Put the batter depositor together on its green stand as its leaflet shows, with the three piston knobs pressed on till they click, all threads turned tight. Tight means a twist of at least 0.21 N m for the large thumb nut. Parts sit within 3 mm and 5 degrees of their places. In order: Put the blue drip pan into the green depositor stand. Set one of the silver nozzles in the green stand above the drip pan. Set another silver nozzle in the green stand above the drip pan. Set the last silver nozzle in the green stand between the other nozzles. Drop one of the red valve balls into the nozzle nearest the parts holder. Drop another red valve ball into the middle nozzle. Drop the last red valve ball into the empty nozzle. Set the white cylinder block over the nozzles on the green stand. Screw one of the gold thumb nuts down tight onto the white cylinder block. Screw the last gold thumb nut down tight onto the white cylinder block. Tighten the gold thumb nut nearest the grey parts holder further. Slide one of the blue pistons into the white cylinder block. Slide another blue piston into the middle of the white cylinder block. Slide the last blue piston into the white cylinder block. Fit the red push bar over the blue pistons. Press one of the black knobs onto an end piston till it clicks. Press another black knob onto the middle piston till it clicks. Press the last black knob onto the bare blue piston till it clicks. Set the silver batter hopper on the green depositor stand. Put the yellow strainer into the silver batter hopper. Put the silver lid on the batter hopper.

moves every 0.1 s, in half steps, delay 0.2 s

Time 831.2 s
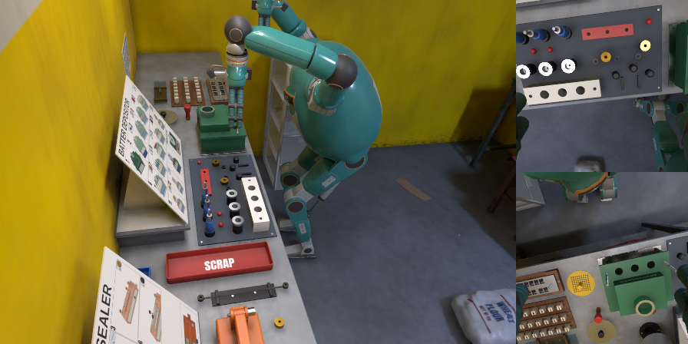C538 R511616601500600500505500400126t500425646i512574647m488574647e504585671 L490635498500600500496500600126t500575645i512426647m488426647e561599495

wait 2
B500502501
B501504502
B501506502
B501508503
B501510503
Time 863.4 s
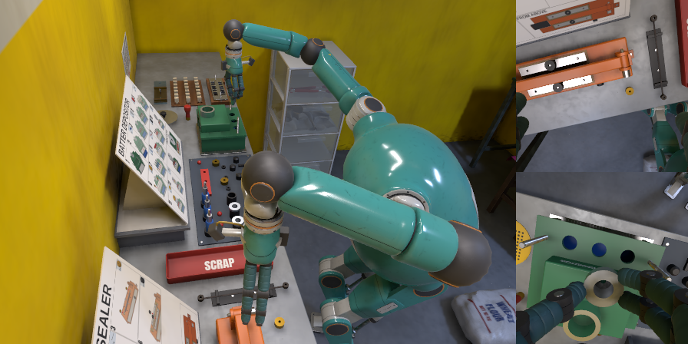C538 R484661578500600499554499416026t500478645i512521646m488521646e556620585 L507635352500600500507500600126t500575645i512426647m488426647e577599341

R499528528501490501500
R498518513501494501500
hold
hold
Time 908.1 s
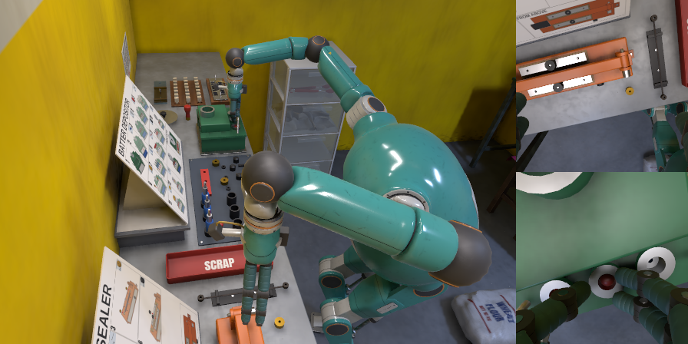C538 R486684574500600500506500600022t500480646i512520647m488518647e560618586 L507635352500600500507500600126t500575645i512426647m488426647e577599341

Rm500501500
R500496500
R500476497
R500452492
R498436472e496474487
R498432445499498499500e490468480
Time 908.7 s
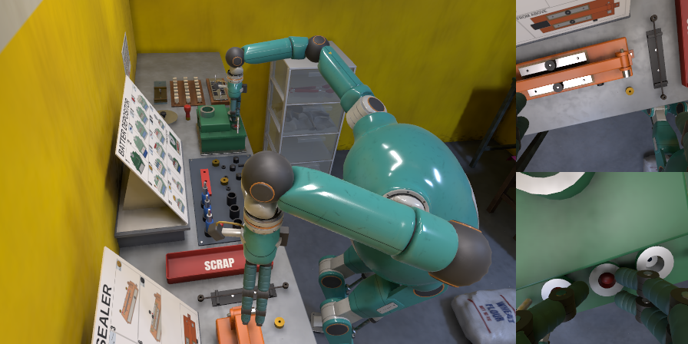C538 R486681573500600500506500600023t500480646i512520647m488519647e560616586 L507635352500600500507500600126t500575645i512426647m488426647e577599341

R497444411e481470474
R496460384500496500500e473472468
R495478371e465474462
R494492367500496500500e458476454
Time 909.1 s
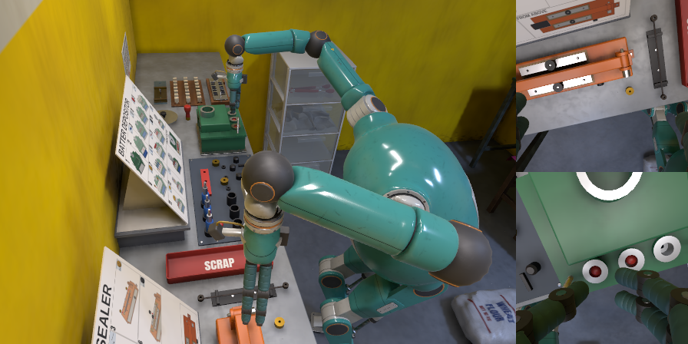C538 R486667555500600500504500600023t500480646i512520647m488519647e556610580 L507636352500600500507500600126t500575645i512426647m488426647e577599341

R496504365500496500500e453480449
R497512367500496500500e451484444
R495516368499494499500e450486437
R495520368497494500500e449488430
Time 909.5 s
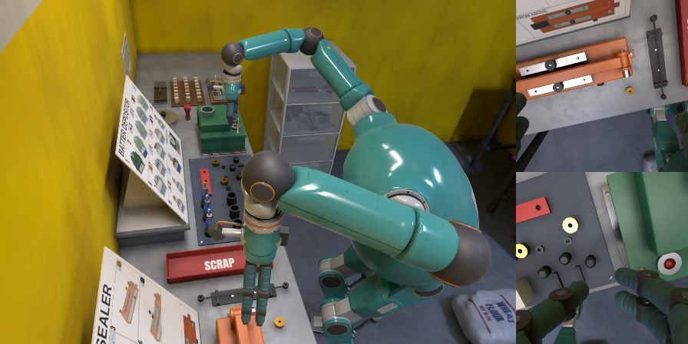C538 R485667530500600501502499600023t500480646i512520647m488519647e547605569 L507635352500600500507500600126t500575645i512426647m488426647e577599341

R497524370499496501500e449492424
R497526370499496501500e450498419
R495530371500496500500e451504412
R495534371500496500500e454510406
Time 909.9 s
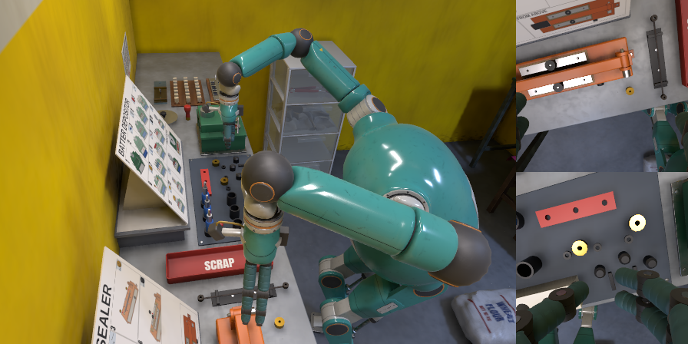C538 R485672501500600500498500600023t500480646i512520647m488519647e535603552 L507635352500600500507500600126t500575645i512426647m488426647e577599341

R497538372499496501500e459516402
R497540375499496501500e463524401
R498542385e470528403
R497542397499498501500e478528409
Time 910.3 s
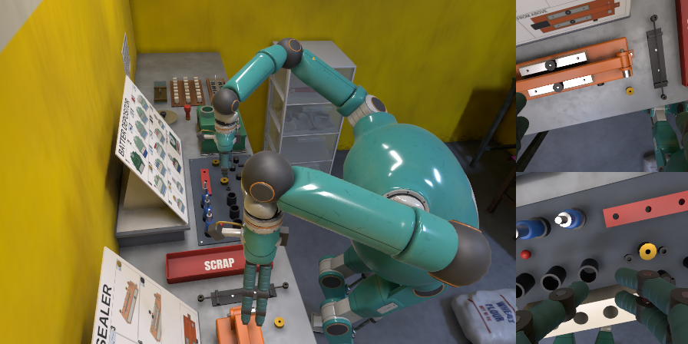C538 R485679473500600501495499600023t500480646i512520647m488519647e526607530 L507636352500600500507500600126t500575645i512426647m488426647e577599341

R498542418499496501500
R498538439
R499538460
R500532476
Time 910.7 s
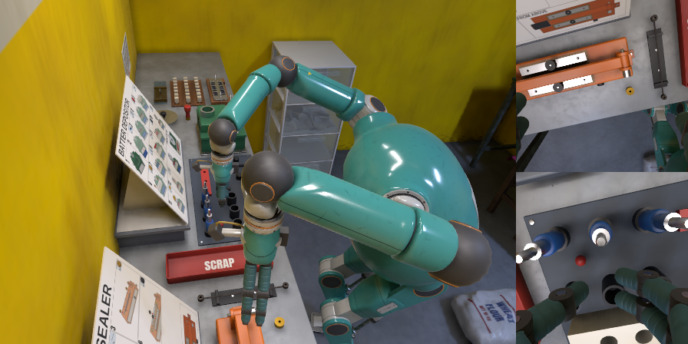C538 R484688452500600500493500600023t500480646i512520647m488519647e522614513 L507635352500600500507500600126t500575645i512426647m488426647e577599341

R499520490
hold
hold
hold
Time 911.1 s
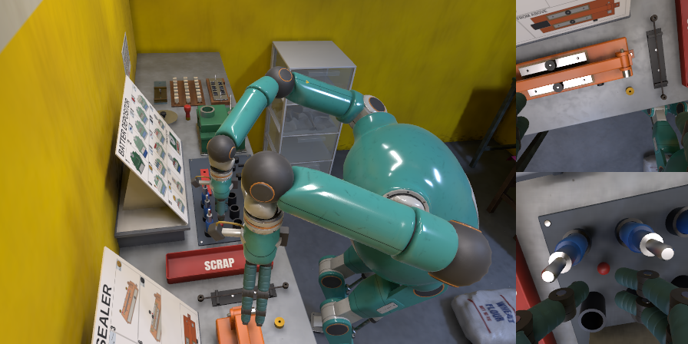C538 R484694448500600500493500600023t500480646i512520647m488519647e521617510 L507635352500600500507500600126t500575645i512426647m488426647e577599341

R500500500
R500504500
R501520499
R501536499
R500542500500498497500
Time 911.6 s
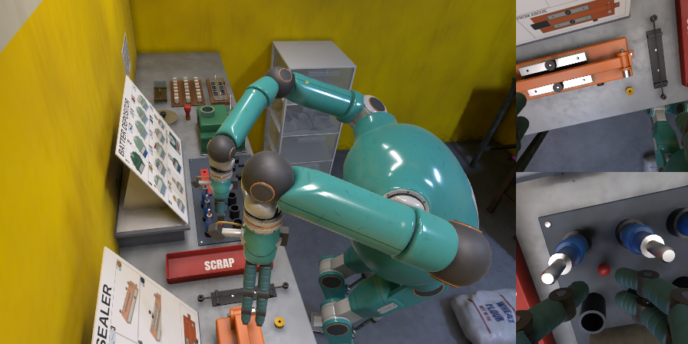C538 R484695448500600500493500600023t500480646i512520647m488519647e521617510 L507635352500600500507500600126t500575645i512426647m488426647e577599341

R500538500
R500530500500500500500
R501522501
R501512501
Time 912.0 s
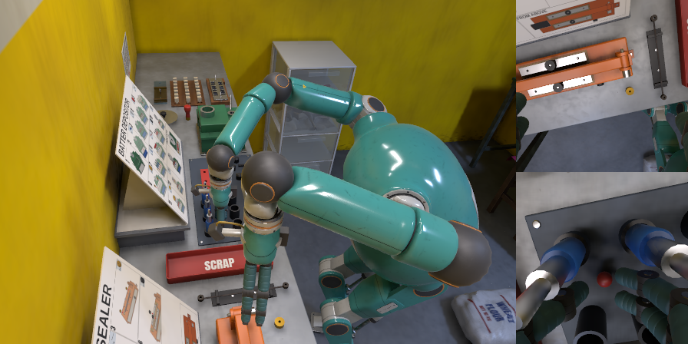C538 R484704448501600500492500600023t500480646i512520647m488519647e519622510 L507635352500600500507500600126t500575645i512426647m488426647e577599341

hold
hold
hold
Rt500506500i500493500m500494500
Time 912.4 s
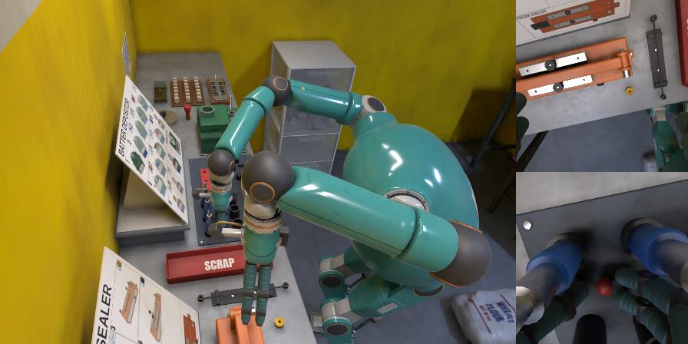C538 R485705448501600500492500600023t500480646i512520647m488519647e519623510 L507635352500600500507500600126t500575645i512426647m488426647e577599341

hold
Rt500506500i500493500m500494500
Rt500506499i500493499m500494499
Rt500506499i500493499m500494499
Rt500501500i500498499m500495500
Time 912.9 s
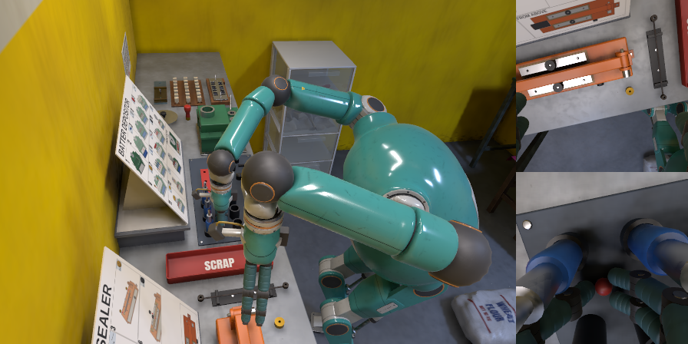C538 R485705448501600500492500600010t500486646i512513647m488512647e519623510 L507635352500600500507500600126t500575645i512426647m488426647e577599341

Rm500495500
Rt500504498i500496498m500499499
Rt500508497i500493498m500498498
Rt500507497i500494498m500499498
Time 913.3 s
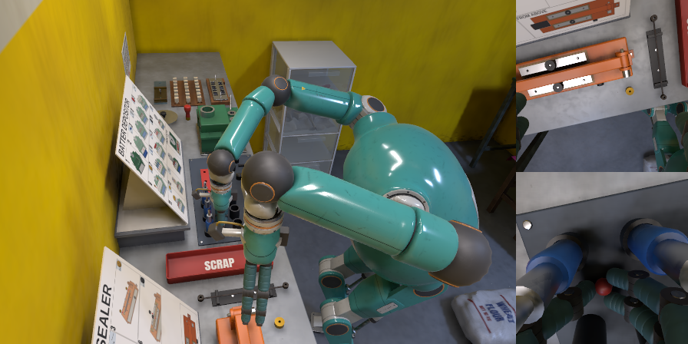C538 R485705448501600500492500600007t500486646i512512647m488508647e519623510 L507635352500600500507500600126t500575645i512426647m488426647e577599341

hold
hold
R500482500e506484500
R500464500e508474500
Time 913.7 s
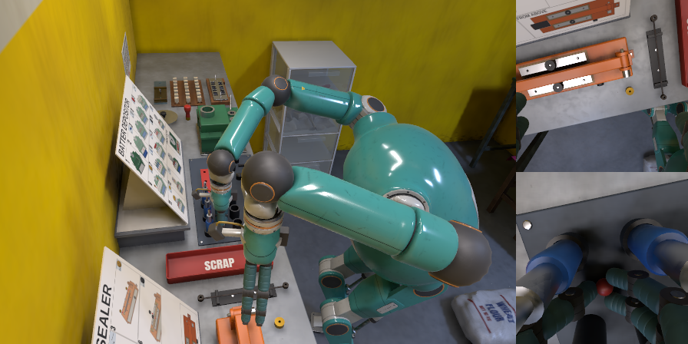C538 R485705448501600500492500600006t500488645i512512647m488509646e519623510 L507635352500600500507500600126t500575645i512426647m488426647e577599341

R500448503500494500500m500497499
R501440513500486500500i500493498
R498432542500468500500t500506498
R500434574500450500500
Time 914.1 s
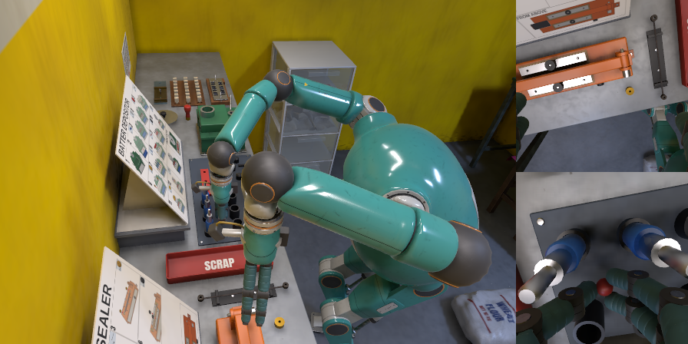C538 R485695449501600500487500599006t500488645i512512647m488509646e521617512 L507635352500600500507500600126t500575645i512426647m488426647e577599341

R499444591500440500500
R500456595499434499500i500493497e516480588
R501464592500432497500t500507497i500492497e519486583
R501468589501432499500e520494577
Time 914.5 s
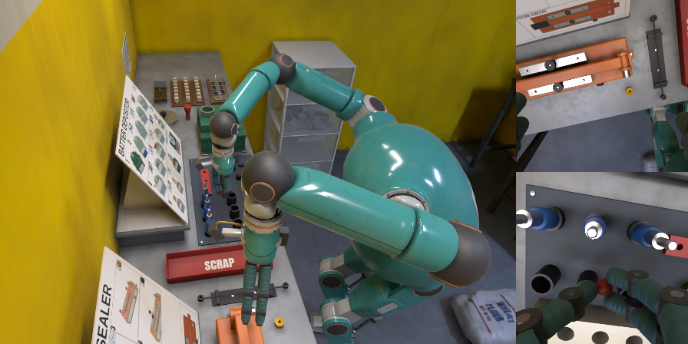C538 R484683467500600499447501585006t500488646i512512648m488509646e524611530 L507635352500600500507500600126t500575645i512426647m488426647e577599341

R501474586501432499500e521500573
R499476585500432500500e523502569
R499478582499432499500e526504566
R500480579501432499500
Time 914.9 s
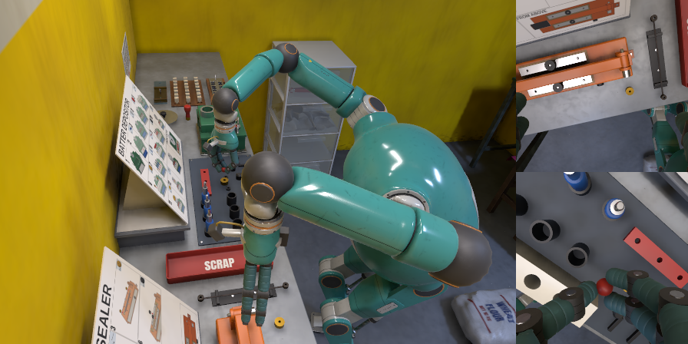C538 R484676486500600500412500548005t500488645i512512647m488509646e528610546 L507636352500600500507500600126t500575645i512426647m488426647e577599341

R501482578501432499500
R500482576500432500500
R500484576500432500500
R501484575501432499500
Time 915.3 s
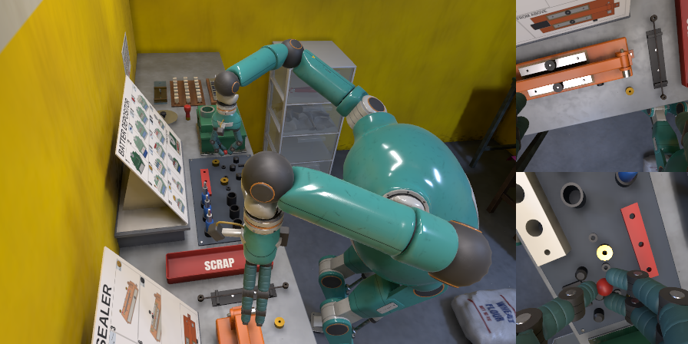C538 R484672503500600499400500499005t500488645i512512647m488509646e534613559 L507635352500600500507500600126t500575645i512426647m488426647e577599341

R501484575501432499500e528504539
R498486575500432497500e531506539
R498486575499432499500e528508537
R500486576500432500500e530508535
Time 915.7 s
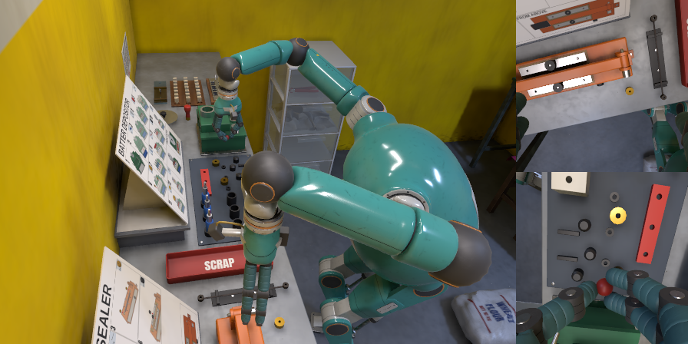C538 R484668522501600499417500445005t500488645i512512647m488509646e540614569 L507635352500600500507500600126t500575645i512426647m488426647e577599341

R501486578500432500500
R501488578501432499500
R500488579500432500500
R499488582500432500500
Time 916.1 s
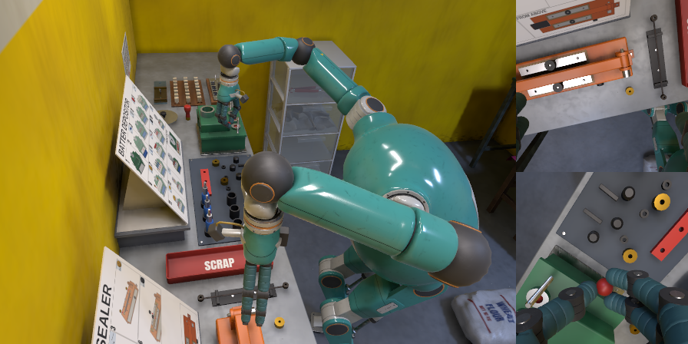C538 R483666537501600500448500414005t500488645i512512647m488509646e546617576 L507635352500600500507500600126t500575645i512426647m488426647e577599341

R502490585501432499500
R501490586500432500500e523502519
R499492591500432500500
R499494593500432500500
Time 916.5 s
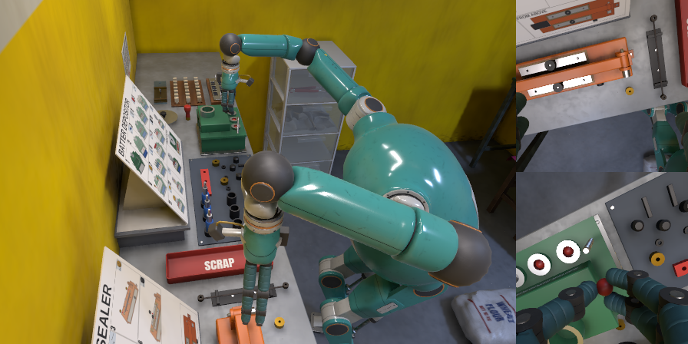C538 R483663555501600500497500400005t500488645i512512647m488509646e552619581 L507635352500600500507500600126t500575645i512426647m488426647e577599341

R500498598501434499500
R502502596500438500500
R501508584500448500500
R502514567503460500500
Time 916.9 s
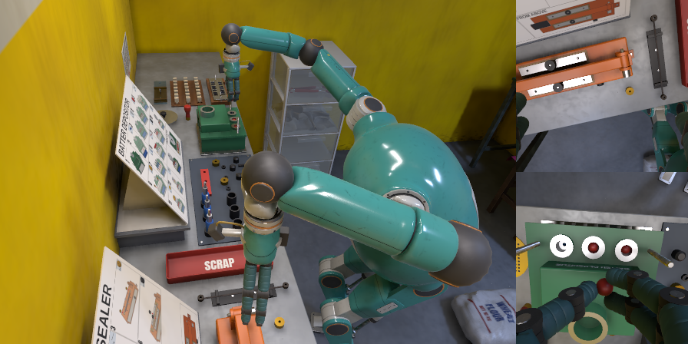C538 R483663576500600499544499410005t500488645i512512647m488509646e555621585 L507636352500600500507500600126t500575645i512426647m488426647e577599341

R500522544501470501500
R499526528500478500500
R499516514
R500506503
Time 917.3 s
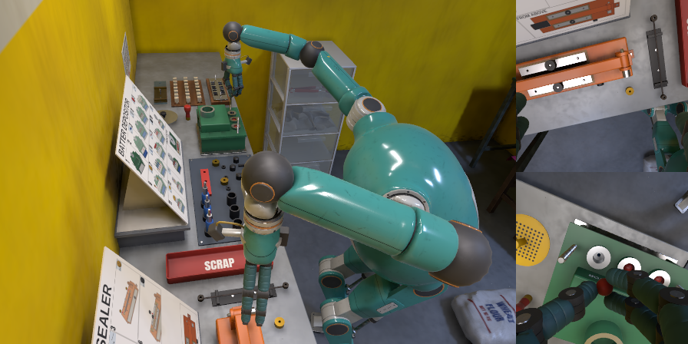C538 R483667587500600500564500423005t500488645i512512647m488509646e556623586 L507635352500600500507500600126t500575645i512426647m488426647e577599341

R500500500501500501500
hold
R500504500
R499520499e500496500
